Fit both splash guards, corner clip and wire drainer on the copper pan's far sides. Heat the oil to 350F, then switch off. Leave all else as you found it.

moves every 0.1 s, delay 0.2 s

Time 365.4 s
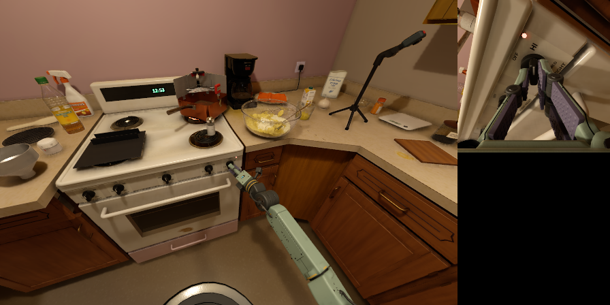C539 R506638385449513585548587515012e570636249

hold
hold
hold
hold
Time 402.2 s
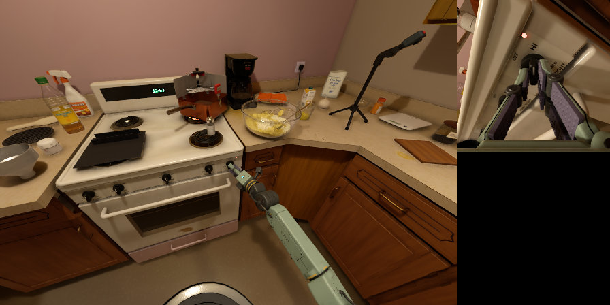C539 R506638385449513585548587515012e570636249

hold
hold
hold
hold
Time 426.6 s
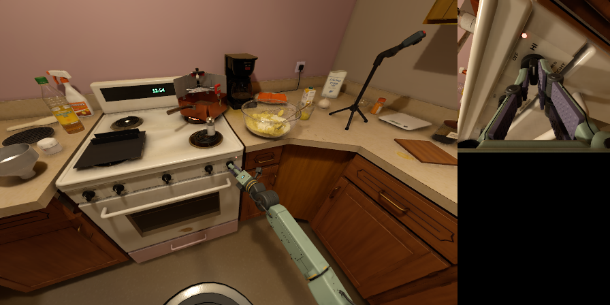C539 R506638385449513585548587515012e570636249

hold
hold
hold
hold
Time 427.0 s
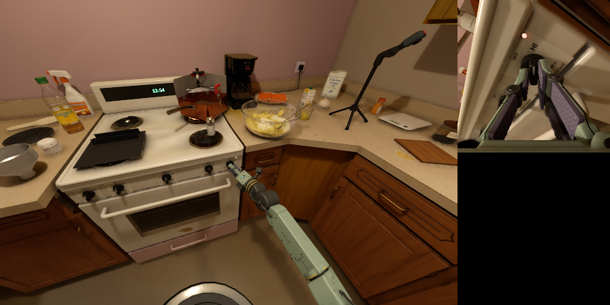C539 R506638385449513585548587515012e570636249

hold
hold
hold
hold
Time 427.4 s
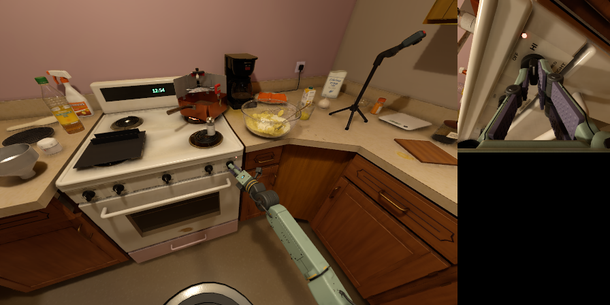C539 R506638385449513585548587515012e570636249

hold
hold
hold
hold
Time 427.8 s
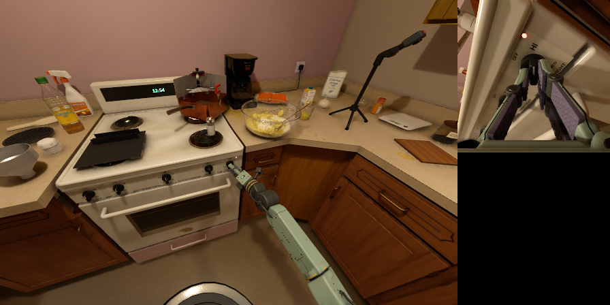C539 R506638385449513585548587515012e570636249

hold
hold
hold
hold
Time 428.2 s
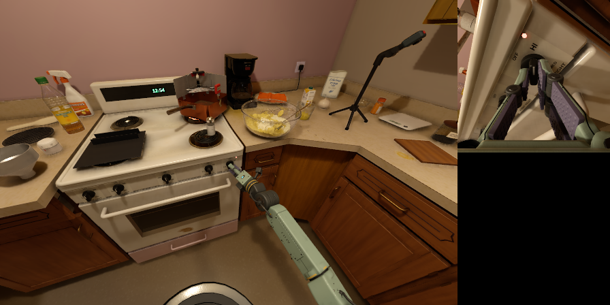C539 R506638385449513585548587515012e570636249

hold
hold
hold
hold
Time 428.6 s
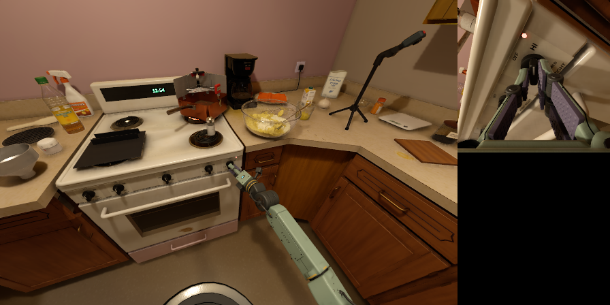C539 R506638385449513585548587515012e570636249

hold
hold
hold
hold
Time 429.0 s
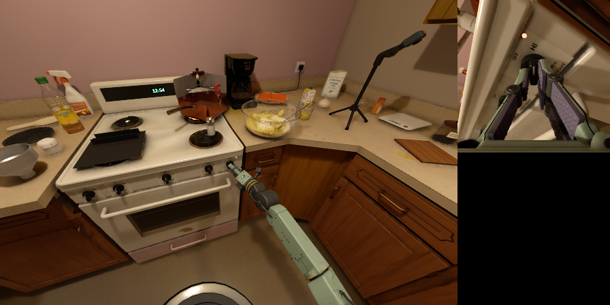C539 R506638385449513585548587515012e570636249

hold
hold
hold
hold
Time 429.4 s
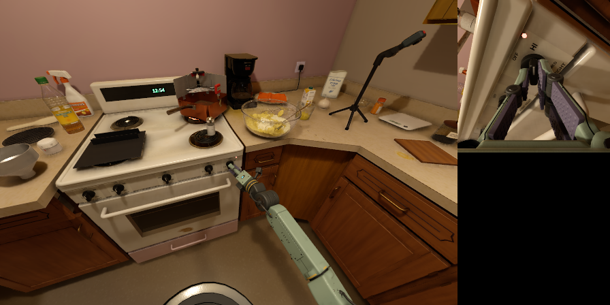C539 R506638385449513585548587515012e570636249

hold
hold
hold
hold
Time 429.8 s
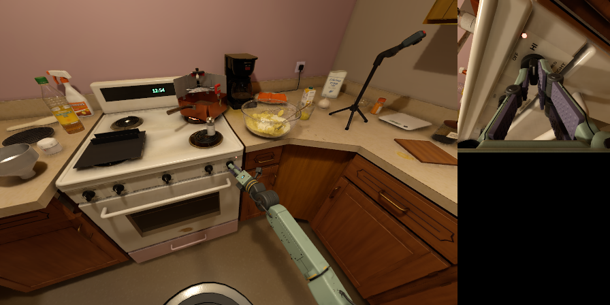C539 R506638385449513585548587515012e570636249

hold
hold
hold
hold
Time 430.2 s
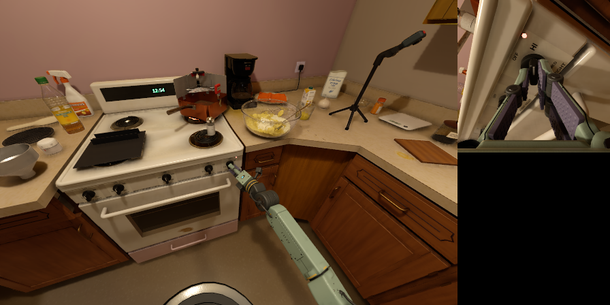C539 R506638385449513585548587515012e570636249

hold
hold
hold
hold
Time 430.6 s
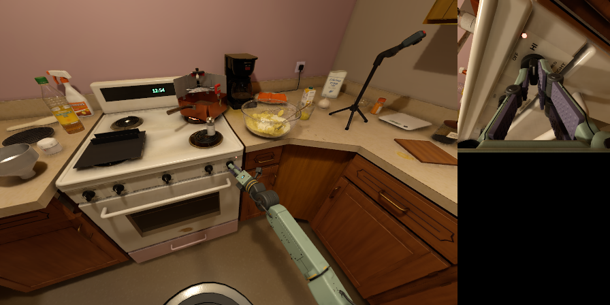C539 R506638385449513585548587515012e570636249

hold
hold
hold
hold
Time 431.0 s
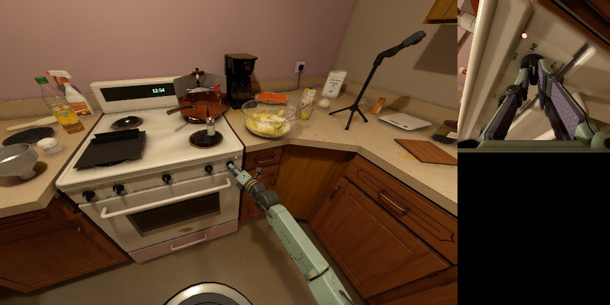C539 R506638385449513585548587515012e570636249

hold
hold
hold
hold
